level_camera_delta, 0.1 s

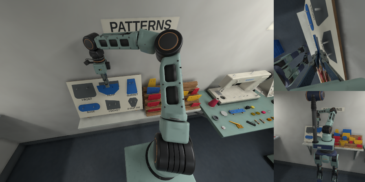R -209 449 467, 1 100 -3, -16 3 99, 3. Base. Head -10 48. Camera 772, 0 74 67, 100 0 0

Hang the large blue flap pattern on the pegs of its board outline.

R499502507500500501497
